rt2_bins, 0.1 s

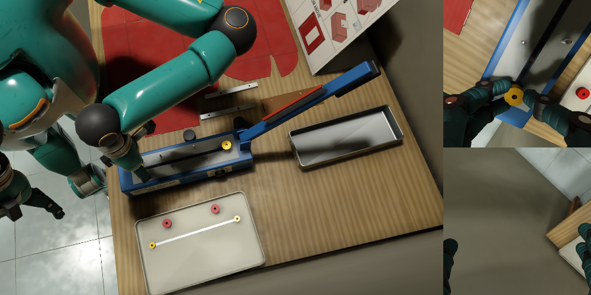R 391 -91 285, 20 -43 -88, -27 84 -48, 126, tips 0 -75 146, 12 74 147, -12 74 147. L 330 121 97, 1 0 -100, 100 8 1, 11, tips 0 14 145, 12 -14 146, -12 -14 147. Base. Camera 643 172 829, -30 17 -94, 58 81 -5

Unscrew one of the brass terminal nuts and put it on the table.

0 128 128 128 128 128 128 0 128 128 128 128 128 128 128 128 128 128 128 128 127 130 170 255 128 129 128 128 128 128 128 128 128 128 128 128
